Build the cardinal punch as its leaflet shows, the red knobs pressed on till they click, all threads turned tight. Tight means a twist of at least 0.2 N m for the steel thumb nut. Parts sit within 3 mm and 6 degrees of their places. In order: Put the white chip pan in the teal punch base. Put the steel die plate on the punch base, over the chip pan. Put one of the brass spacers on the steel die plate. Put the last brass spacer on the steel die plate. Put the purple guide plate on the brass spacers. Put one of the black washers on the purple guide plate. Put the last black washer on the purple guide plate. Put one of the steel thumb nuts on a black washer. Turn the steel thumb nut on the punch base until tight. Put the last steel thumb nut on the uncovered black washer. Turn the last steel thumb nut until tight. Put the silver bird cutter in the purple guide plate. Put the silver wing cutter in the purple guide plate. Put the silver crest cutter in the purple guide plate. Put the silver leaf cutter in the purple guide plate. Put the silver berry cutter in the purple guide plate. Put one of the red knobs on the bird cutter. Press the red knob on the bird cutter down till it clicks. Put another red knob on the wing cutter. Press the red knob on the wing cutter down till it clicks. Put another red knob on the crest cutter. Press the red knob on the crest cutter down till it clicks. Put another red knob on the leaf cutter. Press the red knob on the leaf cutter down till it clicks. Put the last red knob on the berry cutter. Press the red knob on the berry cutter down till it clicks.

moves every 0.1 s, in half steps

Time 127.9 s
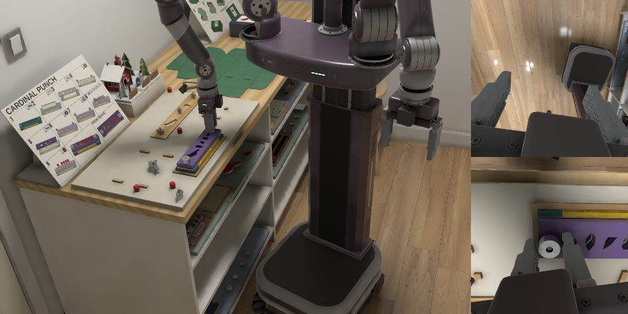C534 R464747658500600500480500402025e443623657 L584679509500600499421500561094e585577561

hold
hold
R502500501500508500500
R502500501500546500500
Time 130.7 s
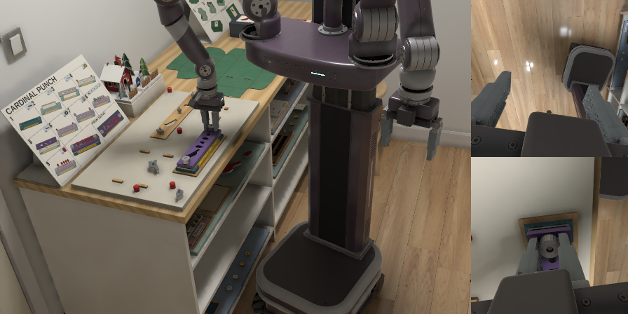C534 R464748658500600500590500456024e443624656 L584679509500600499421500561094e585577561

R501500503500612500500
R501500503500612500500
R501500503500604500500
R501500503500566500500
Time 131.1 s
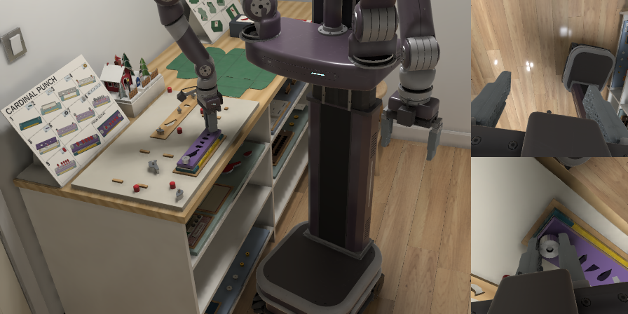C534 R464748658500600500535500406024e443624656 L584679509500600499421500561094e585577561

hold
hold
R501500503500500500500
R501500503500500500510
hold
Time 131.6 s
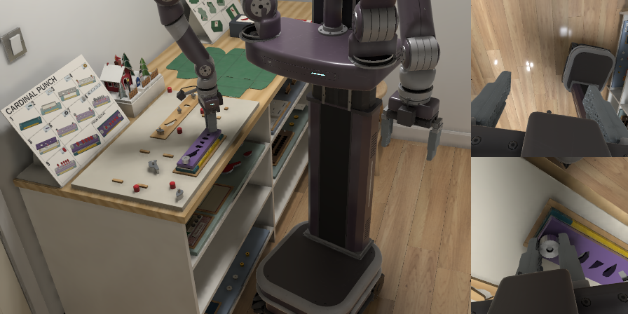C534 R464748658500600500531500405032e443624656 L584679509500600499421500561094e585577561

hold
hold
R502498501500492500500
R500498500500454500500
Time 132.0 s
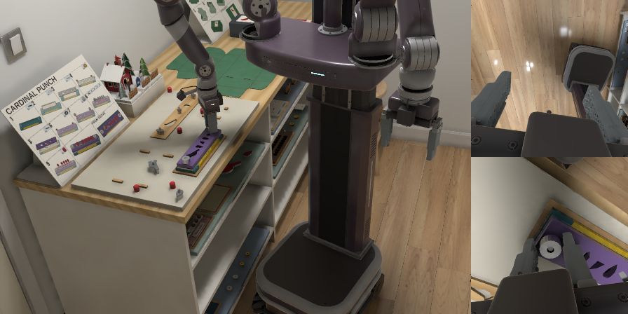C534 R464748658500600500533500405034e443624656 L584679509500600499421500561094e585577561

R500498500500414500500
R502498501499394502500
R502498501499388502500
R501500503500388500500
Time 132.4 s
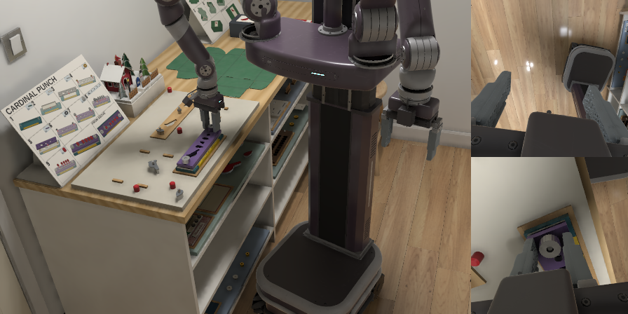C534 R464748658500600500586500449034e443624656 L584679509500600499421500561094e585577561

R501500503500388500500
R502500501500388500500
R502498501500388500500
R502498501500388500500
